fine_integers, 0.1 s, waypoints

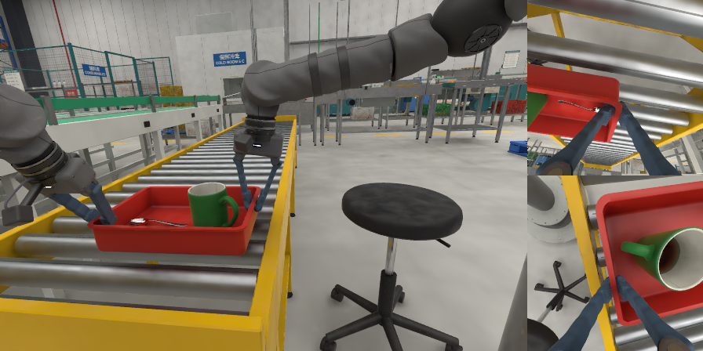R 478 158 73, 5 13 -99, 34 93 14, 3. L 493 468 75, 47 -18 -87, 35 94 0, 3. Camera -43 245 304, 93 -20 -30, -23 -97 -5
47838,15774,7284,5467,30629,2100,296,49312,46811,7453,4656,25835,-1285,281

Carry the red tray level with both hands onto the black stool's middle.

47835,15707,8093,5472,30584,2140,6,49232,46838,7951,4703,25867,-1284,0
